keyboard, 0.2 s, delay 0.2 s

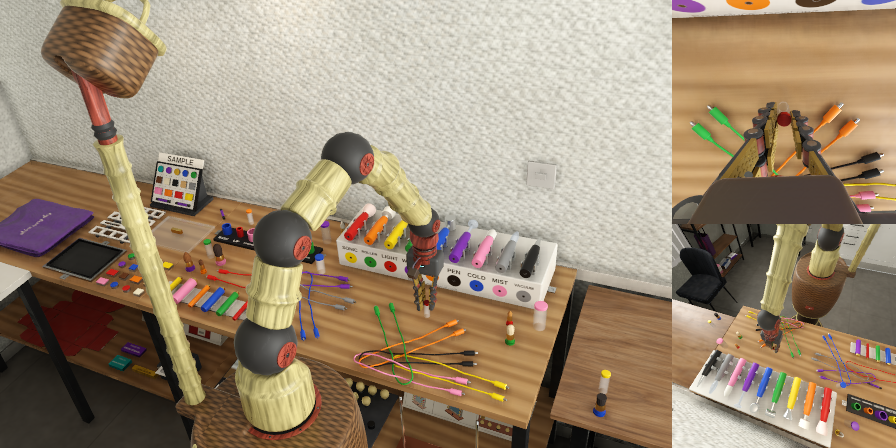R 117 1264 1407, -1 100 -1, 89 0 -45, 18. Base. Camera 1319, -6 57 82, 99 11 0

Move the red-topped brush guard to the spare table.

> d4 r22 s3 x3
